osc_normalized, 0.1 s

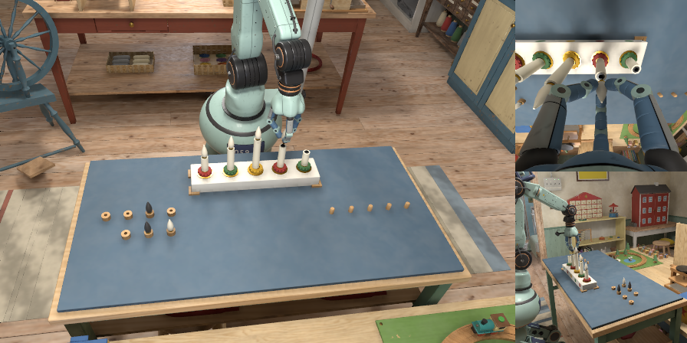R 303 64 190, 2 2 -100, 51 86 3, 13, tips 0 -14 146, 13 8 146, -13 7 146. Base. Camera 1191 -202 913, -71 16 -69, 16 99 6

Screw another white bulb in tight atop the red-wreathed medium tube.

[-0.006, -0.002, -0.010, 0.000, 0.000, 0.000, 1.00, 0.000, 0.001, -0.006, 0.007, -0.003, -0.001, -0.008, -0.003, -0.001, 0.000, 0.000, 0.000]
